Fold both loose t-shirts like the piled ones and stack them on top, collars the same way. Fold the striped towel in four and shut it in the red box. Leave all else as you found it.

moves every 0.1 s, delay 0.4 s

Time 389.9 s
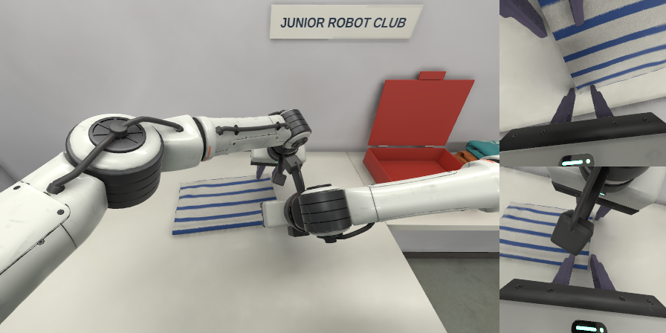C540 R516615340487579560599504516038e597541292 L512616375488588546401489496038e463540298 E500540

R500502500499500500497 L500503500499501500497
hold
hold
hold
R500502500500500500497 L499503500500499501497
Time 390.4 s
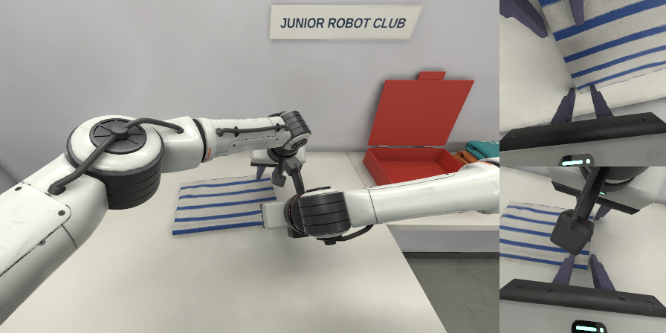C540 R516616340487578561599504516037e597541292 L512616375488588546401489496037e462540299 E500540

R501502500500500500497 Le503497499
R501502500 L498503500500500501497
R501502500499500500497
L498503500499500501497
R501502500500500499497
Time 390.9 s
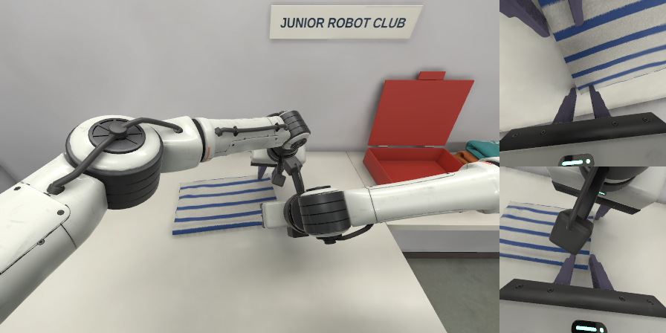C540 R516616340486578561599505516032e597541292 L512616375489588546401489497032e463540299 E500540

L498502500500500501497
R501502500499500499497
L497502500499499501497
R501502500500500500497
L498502501500500501497
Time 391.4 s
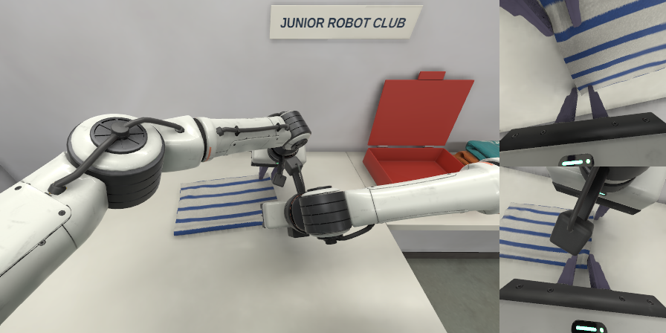C540 R516616340486578561599505516026e597541292 L512616375489588546401489497027e463540299 E500540

R501502500499500499497
L498502501500500500497
R501502500500501500497
R501502500500501500500 L498502501500499501497
R501502500499500499497
